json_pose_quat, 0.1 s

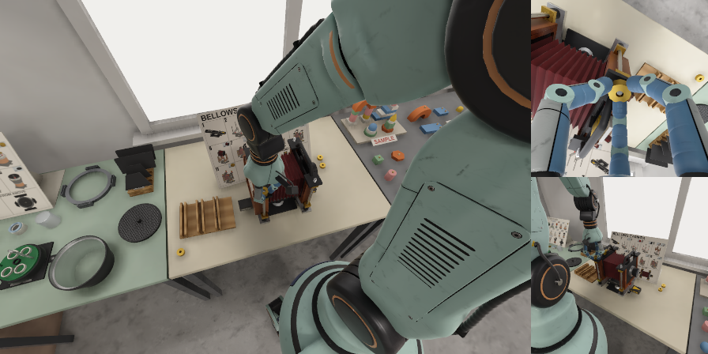R 307 40 256, 1 0 -100, 26 97 0, 19, tips 0 -17 146, 16 8 146, -15 9 146. Base. Camera 32 177 771, 50 -26 -83, -46 -89 0
{"arm": {"position": [0.307, 0.040, 0.256], "rotation": [0.006, 0.130, 0.992, 0.001], "gripper": 0.019, "thumb": [0.000, -0.017, 0.146], "index": [0.016, 0.008, 0.146], "middle": [-0.015, 0.009, 0.146]}, "base": [0.000, 0.000, 0.000]}

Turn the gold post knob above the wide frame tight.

{"arm": {"position": [0.307, 0.040, 0.257], "rotation": [0.006, 0.147, 0.989, 0.001], "gripper": 0.004, "thumb": [0.000, -0.011, 0.143], "index": [0.007, 0.005, 0.142], "middle": [-0.007, 0.004, 0.142]}}
